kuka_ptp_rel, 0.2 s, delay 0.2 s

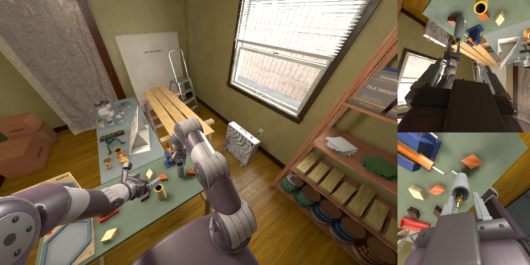R joints 2 57 8 81 0 34 41, 536 -204 1049, 1 0 -100, -69 -73 -1, 43. L joints -17 -5 35 128 -46 -28 -158, 398 8 1240, 52 -51 -68, 71 71 1, 94. Torso joints 928. Base. Camera 15 -42 1810, 64 -37 -68, -50 -86 0

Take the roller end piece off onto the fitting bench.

R: PTP_REL {A1 0.08, A2 -2.12, A3 1.40, A4 3.20, A5 0.07, A6 -2.45, A7 1.60}
L: PTP_REL {A1 -1.37, A2 1.26, A3 0.23, A4 -0.33, A5 3.78, A6 0.02, A7 4.67}
